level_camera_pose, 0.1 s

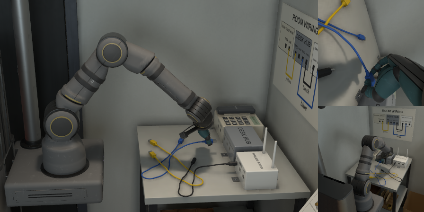R 183 720 1384, 43 90 8, -14 -2 99, 5, tips 15 27 90, 15 50 92, 6 38 53. Base. Camera 767, 1 39 92, 100 -2 0
R546680596543590508486498599005t500500500i500500500m500500500 B500500500

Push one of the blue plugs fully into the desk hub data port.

R548681595543590506490498600000t501511495i502489494m500501499
